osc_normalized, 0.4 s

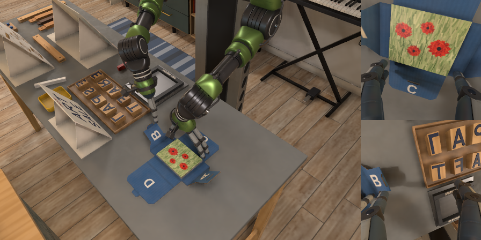R 394 -81 89, -10 -21 -97, -41 -88 23, 126, tips 0 -76 145, 12 74 147, -12 73 147. L 436 124 27, 3 15 -99, -14 -98 -16, 126, tips 0 76 145, 12 -74 147, -12 -74 147. Base. Camera 970 445 845, -56 -37 -74, -51 86 -3

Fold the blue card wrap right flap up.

[-0.016, -0.068, -0.271, 0.000, 0.000, 0.000, -1.00, 0.000, 0.007, 0.006, 0.000, 0.000, 0.000, 0.000, 0.000, 0.000, 0.000, 0.000, 0.000, 0.000, 0.000, 0.000, -1.00, 0.000, 0.000, 0.000, 0.000, 0.000, 0.000, 0.000, 0.000, 0.000, 0.000, 0.000, 0.000]
